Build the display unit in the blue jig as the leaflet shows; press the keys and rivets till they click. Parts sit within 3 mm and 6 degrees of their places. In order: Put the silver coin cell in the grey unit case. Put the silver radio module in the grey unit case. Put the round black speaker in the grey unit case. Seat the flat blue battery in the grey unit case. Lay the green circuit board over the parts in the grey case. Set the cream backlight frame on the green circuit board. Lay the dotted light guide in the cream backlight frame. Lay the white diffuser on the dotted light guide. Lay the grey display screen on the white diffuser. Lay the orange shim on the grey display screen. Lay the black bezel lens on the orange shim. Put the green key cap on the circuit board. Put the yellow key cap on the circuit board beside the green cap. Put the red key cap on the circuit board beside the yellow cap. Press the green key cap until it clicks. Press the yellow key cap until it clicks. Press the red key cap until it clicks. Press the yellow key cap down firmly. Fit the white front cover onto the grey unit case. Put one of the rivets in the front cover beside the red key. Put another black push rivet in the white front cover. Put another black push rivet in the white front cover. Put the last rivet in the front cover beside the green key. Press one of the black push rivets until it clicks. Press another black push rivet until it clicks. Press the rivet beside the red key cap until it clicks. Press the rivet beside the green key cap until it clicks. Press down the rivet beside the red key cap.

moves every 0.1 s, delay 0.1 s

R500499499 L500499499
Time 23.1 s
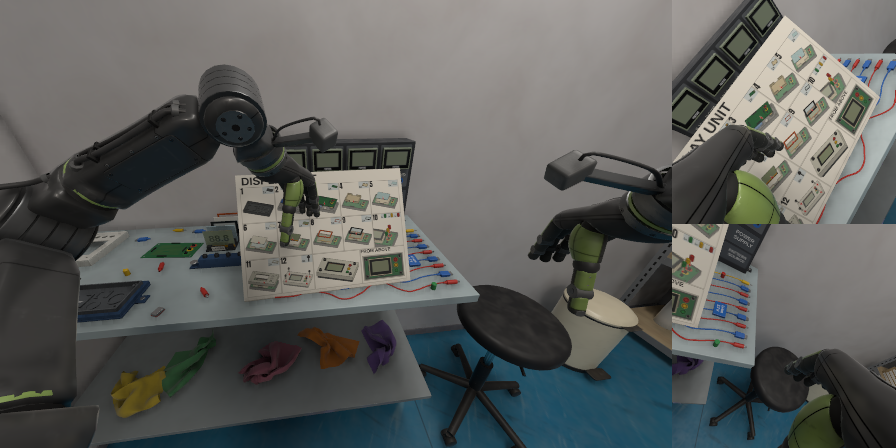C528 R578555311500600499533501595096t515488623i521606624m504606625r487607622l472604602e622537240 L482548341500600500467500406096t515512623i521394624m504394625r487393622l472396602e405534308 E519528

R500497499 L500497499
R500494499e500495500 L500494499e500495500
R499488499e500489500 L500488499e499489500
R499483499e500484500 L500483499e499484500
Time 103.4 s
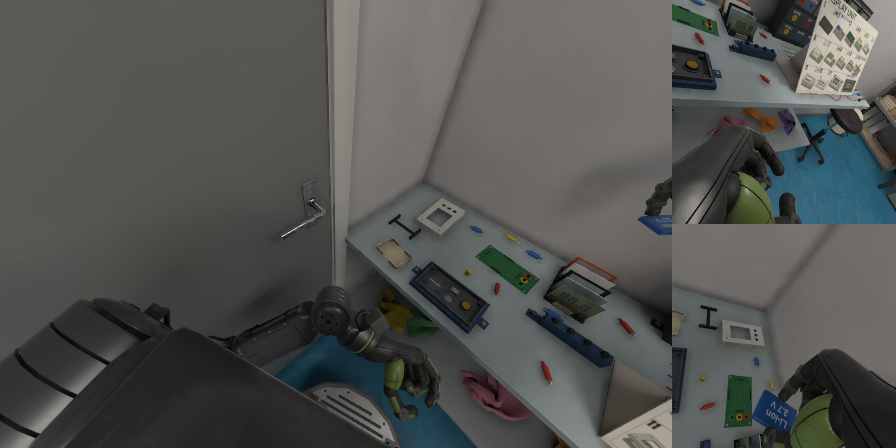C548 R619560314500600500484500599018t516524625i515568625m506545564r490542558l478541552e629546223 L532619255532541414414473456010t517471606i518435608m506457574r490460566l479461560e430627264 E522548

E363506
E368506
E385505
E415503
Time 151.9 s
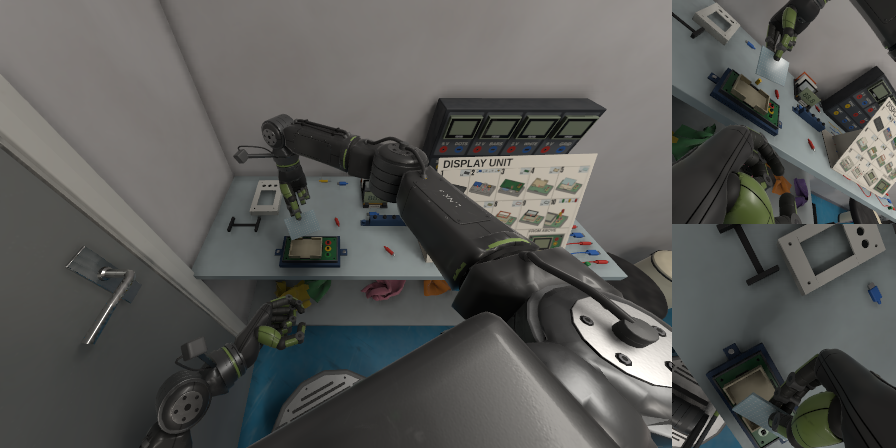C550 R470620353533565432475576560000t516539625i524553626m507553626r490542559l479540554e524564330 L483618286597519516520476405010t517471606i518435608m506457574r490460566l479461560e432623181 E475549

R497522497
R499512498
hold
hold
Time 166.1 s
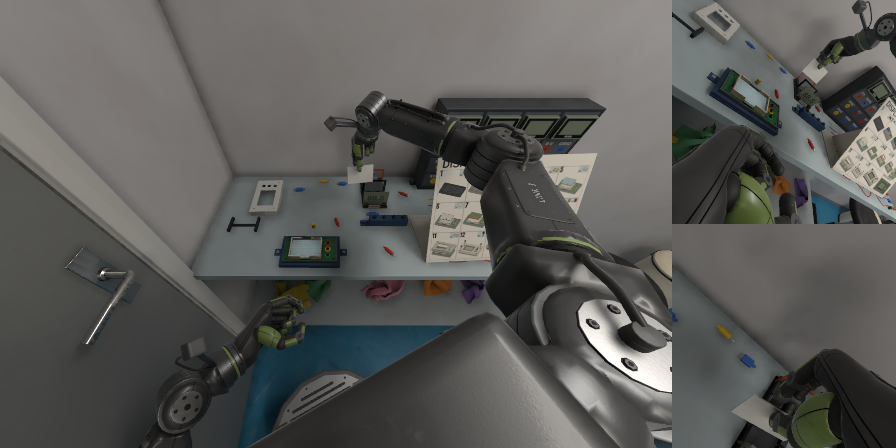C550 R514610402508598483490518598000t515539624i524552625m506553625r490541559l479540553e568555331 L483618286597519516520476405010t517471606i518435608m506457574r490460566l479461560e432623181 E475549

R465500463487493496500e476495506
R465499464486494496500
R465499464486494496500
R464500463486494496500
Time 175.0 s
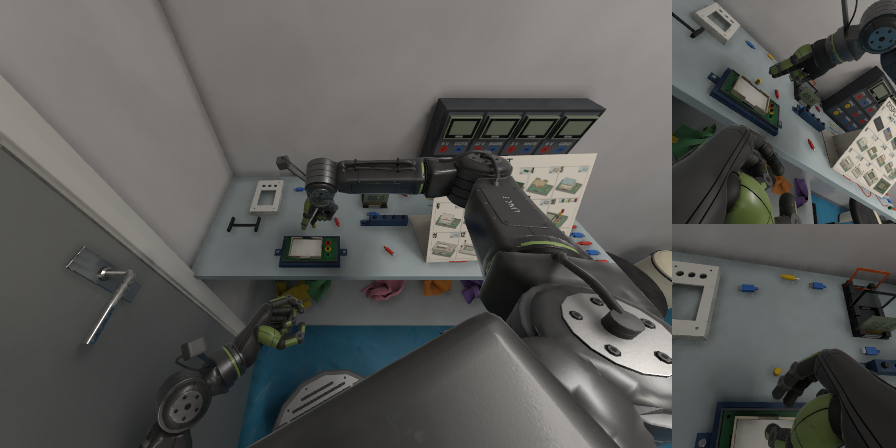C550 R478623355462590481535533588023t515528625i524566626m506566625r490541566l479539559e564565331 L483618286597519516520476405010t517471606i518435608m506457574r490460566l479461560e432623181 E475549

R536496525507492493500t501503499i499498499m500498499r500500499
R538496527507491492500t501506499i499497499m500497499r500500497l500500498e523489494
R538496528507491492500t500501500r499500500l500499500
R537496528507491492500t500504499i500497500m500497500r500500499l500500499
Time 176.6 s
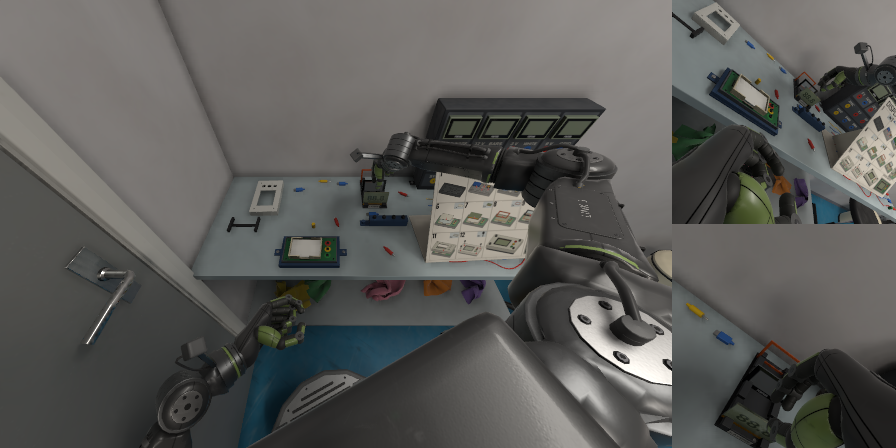C550 R531620395500600505500495600014t515532624i524562625m506561626r490540566l478539559e591557320 L483618286597519516520476405010t517471606i518435608m506457574r490460566l479461560e431623181 E475549

R499500499
R499507498500499500500
R498514498500498500500
R498517498500498500500
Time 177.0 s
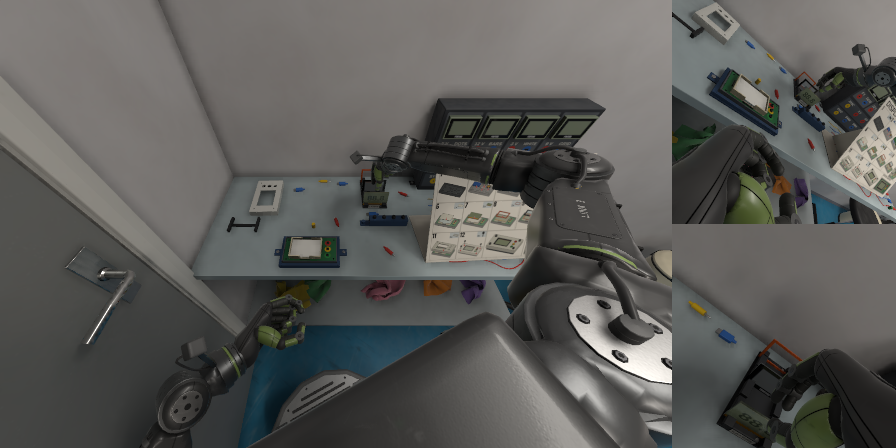C550 R531623395500600505498495600014t515532624i524562625m506561626r490540566l478539559e590558320 L483618286597519516520476405010t517471606i518435608m506457574r490460566l479461560e432623181 E475549

R499516498500498500500
R499513498
R499510499
R500506499
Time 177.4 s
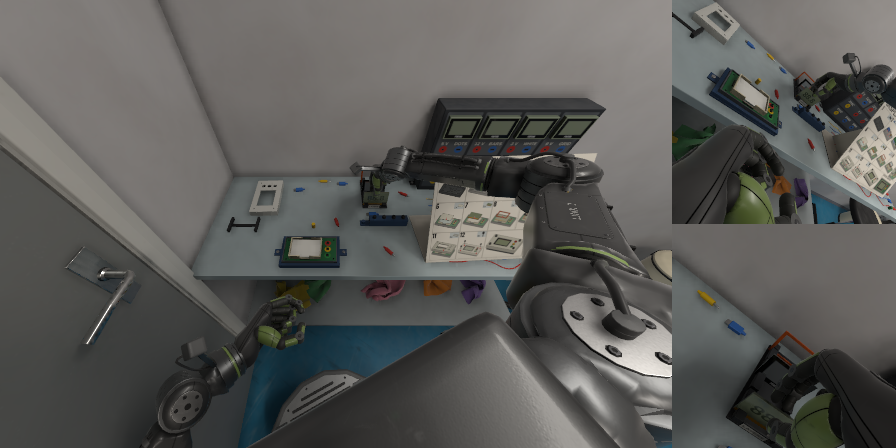C550 R530630395500600505496495600014t515532624i524562625m506561626r490540566l478539559e589561320 L483618286597519516520476405010t517471606i518435608m506457574r490460566l479461560e432623181 E475549

hold
hold
Rt500505500i500495500m500494500
R499498499
Ri499494500m500494500
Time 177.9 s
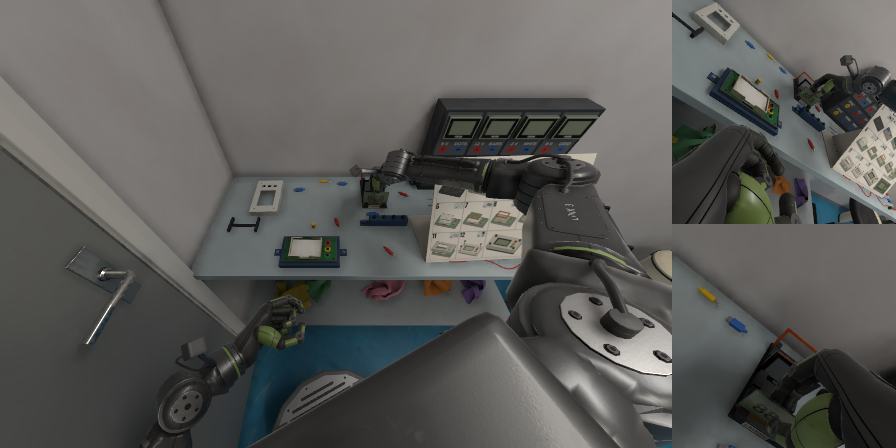C550 R531631395500600505496495600010t515534624i524559626m507559626r490540566l478539559e589561320 L483618286597519516520476405010t517471606i518435608m506457574r490460566l479461560e432623181 E475549

Rt500504500i499494499m500494499
Rt500504500i500494500m500494499
Ri500499500m500499499
R499497498t499500500i500499500m500498499
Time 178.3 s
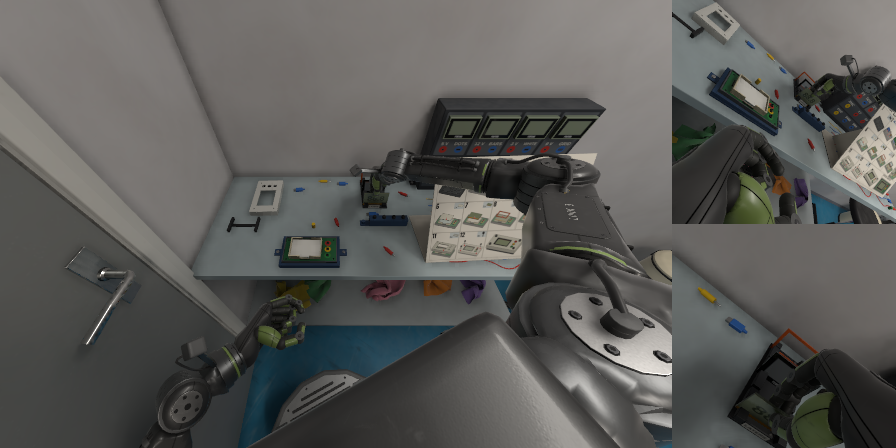C550 R531630395500600505496495600001t515538625i524554626m507554626r490540566l478539559e589561320 L483618286597519516520476405010t517471606i518435608m506457574r490460566l479461560e432623181 E475549

R499492498t500505498i499497498m499496498r500500499l501500499
R499484499r500500497l501500497
R500477498t501506498i499496498m499495498
R500473498r500500497e505488498
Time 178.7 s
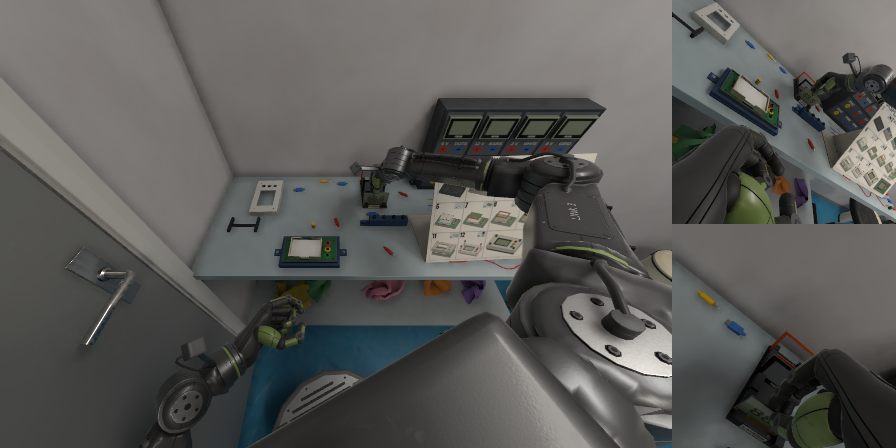C550 R530627395500600505496495600000t515540624i524553625m506552625r490540565l479539558e589560320 L483618286597519516520476405010t517471606i518435608m506457574r490460566l479461560e431623181 E475549

R500470499r500500497l500500498e505487498
R499469499r500500497l500501498e503490499
R500472499500500500500e504490498
R500477499r500501498l500501499e502493499
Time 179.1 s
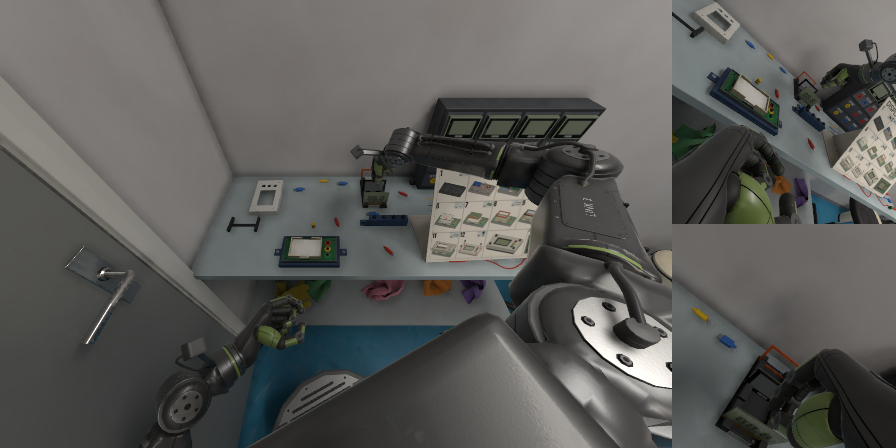C550 R530613395500600505496495600000t515542623i523552624m506551625r490540561l479540555e592554320 L483618286597519516520476405010t517471606i518435608m506457574r490460566l479461560e432623181 E475549

R500487499l500501499
Rt500501500i500499500m500499500
hold
Rr499500500l500500501
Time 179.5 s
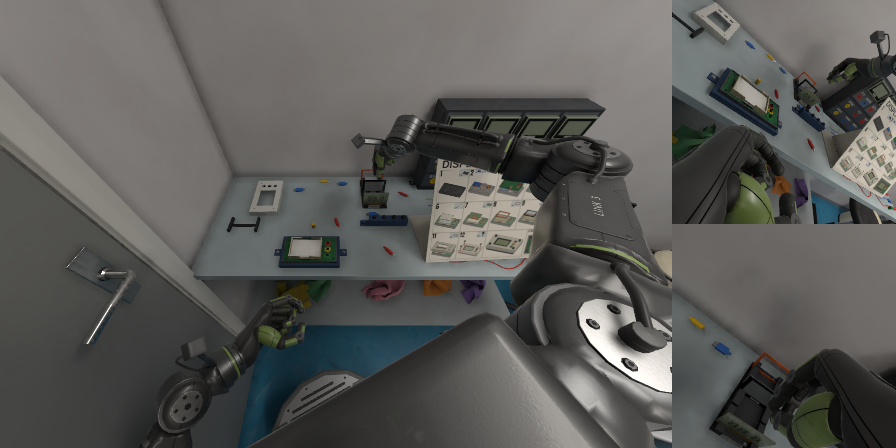C550 R531609395500600505496495600000t515541624i524552625m506551625r490541559l478541554e592554319 L483618286597519516520476405010t517471606i518435608m506457574r490460566l479461560e432623181 E475549

Rr499500501
hold
R499498499
R498498499l501499500
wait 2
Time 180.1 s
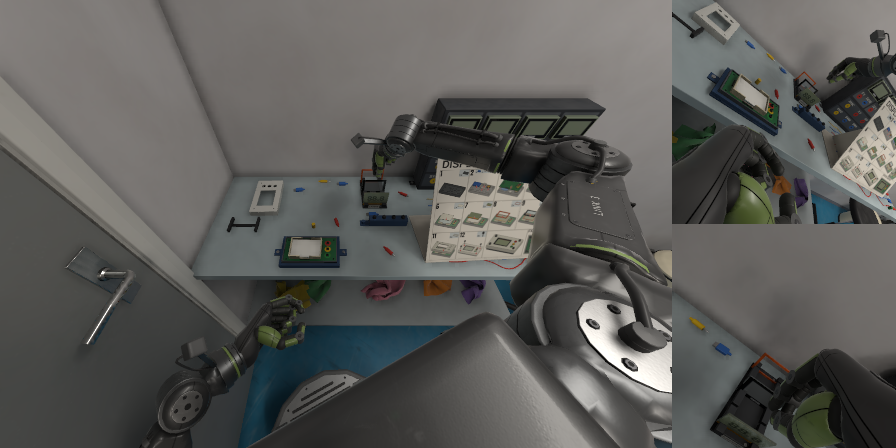C550 R530609395500600505496495600000t515541624i524552625m506551625r490541560l479540555e592554320 L483618286597519516520476405010t517471606i518435608m506457574r490460566l479461560e432623181 E475549

hold
R491499492497498499500
R480499485494496498500
R469498479491494497500
R462499474488492497500
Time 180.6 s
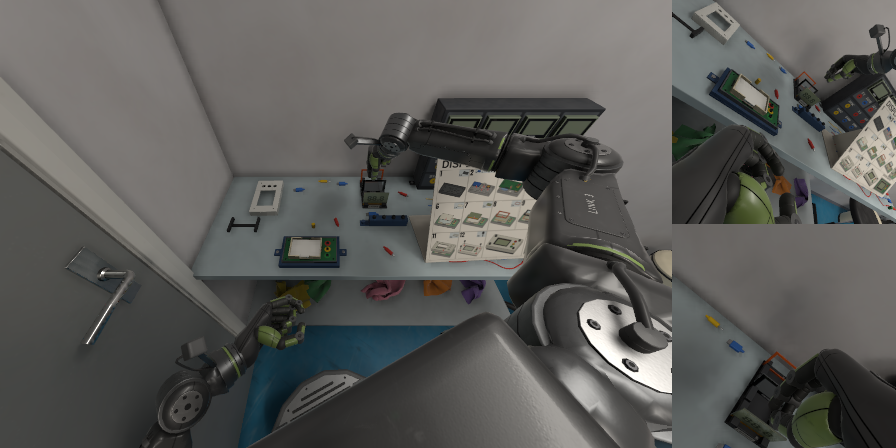C550 R525609391502600499492501600000t515541624i524552625m506551625r490541560l479540555e590554321 L483618286597519516520476405010t517471606i518435608m506457574r490460566l479461560e431623181 E475549

R457500472487492496500e472495516
R456500471486491496500e469494516
R456499470486491496500
R457499470486491496500
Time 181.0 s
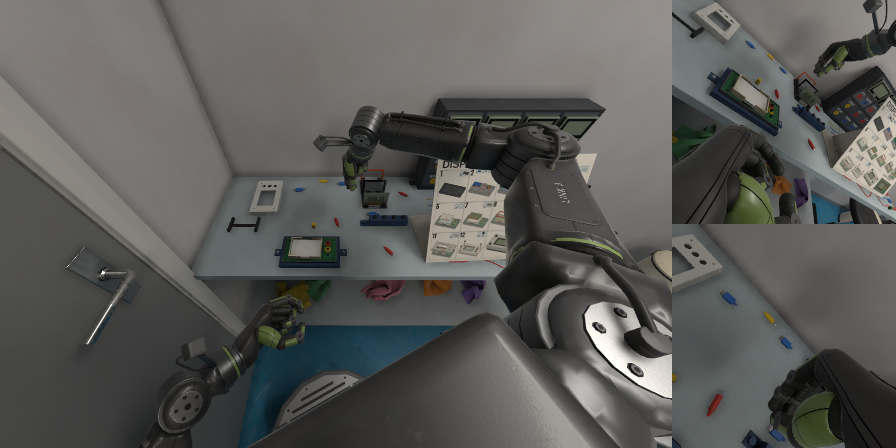C550 R504609376510597477478525594000t515541624i524552625m506551625r490541560l479540555e574552329 L483618286597519516520476405010t517471606i518435608m506457574r490460566l479461560e432623181 E475549

R457499470487491496500
R457500470487491496500
R456501470486492496500e457499508
R457502471486492496500
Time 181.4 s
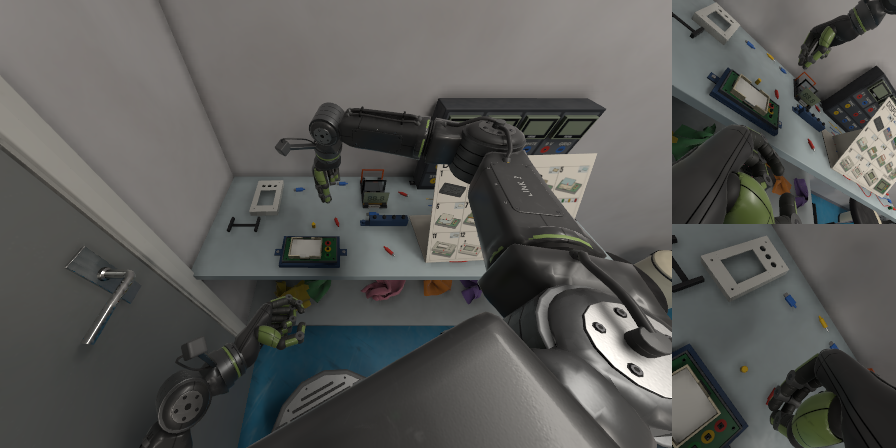C550 R488610364519590462470543585000t515541624i524552625m506551625r490541560l479540555e561552333 L483618286597519516520476405010t517471606i518435608m506457574r490460566l479461560e432623181 E475549

R462508474489492497500
R468517477491494498500
R479525484495497499500
R489530491498499500500
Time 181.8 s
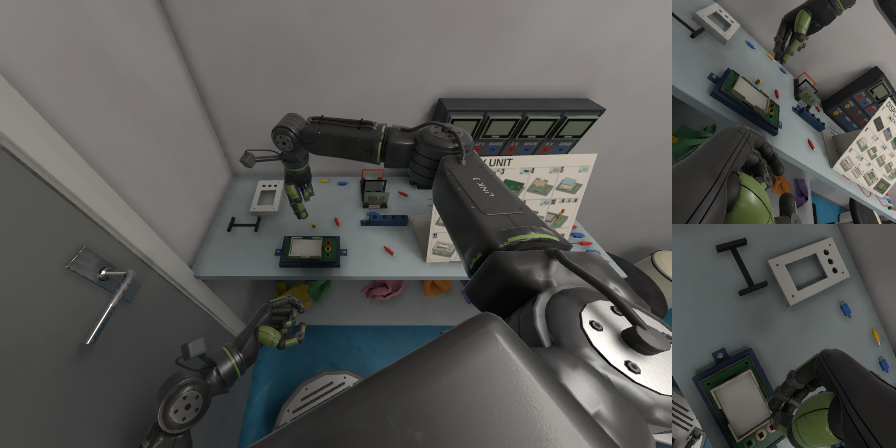C550 R473615353528582450464557574000t515541624i524552625m506551625r490541560l479540555e543555334 L483618286597519516520476405010t517471606i518435608m506457574r490460566l479461560e432623181 E475549

R495528495
R497522497
R498512497501500500500
hold
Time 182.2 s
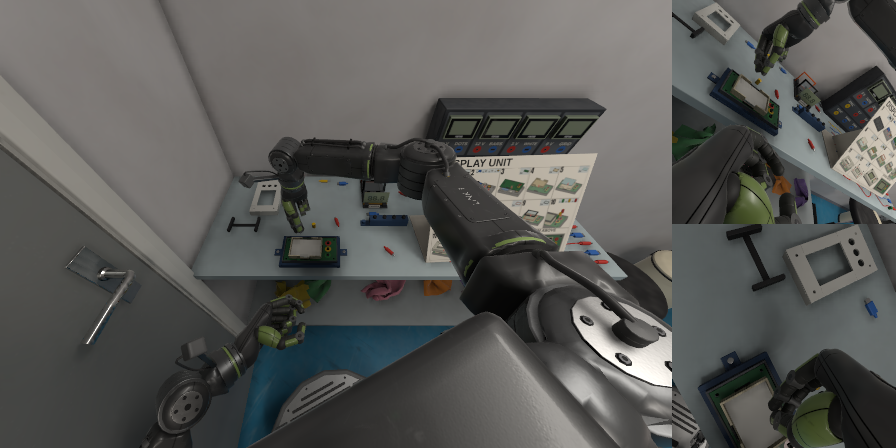C550 R470627351528581449464558573000t515541624i524552625m506551625r490541560l479540555e539562333 L483618286597519516520476405010t517471606i518435608m506457574r490460566l479461560e432623181 E475549

R500499499
hold
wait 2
R501499500
hold
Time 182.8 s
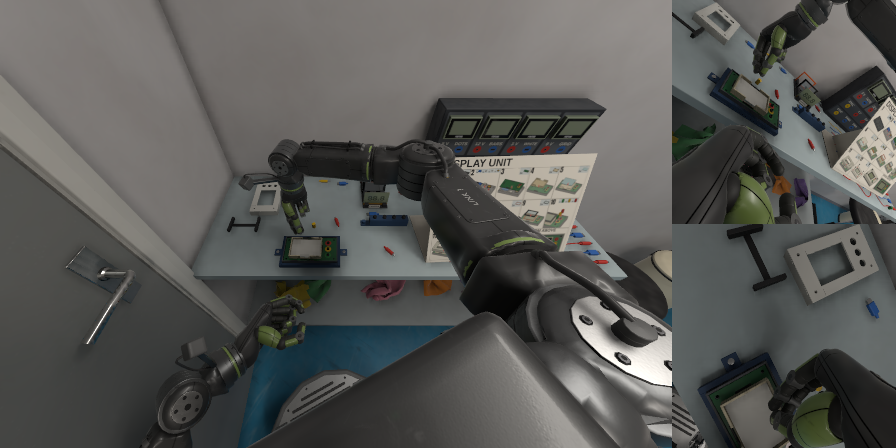C550 R470627351528582450463558573000t515541624i524552625m506551625r490541560l479540555e539562333 L483618286597519516520476405010t517471606i518435608m506457574r490460566l479461560e432623181 E475549

hold
R501499499
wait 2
R500499500496500499500
R500500501492500497500
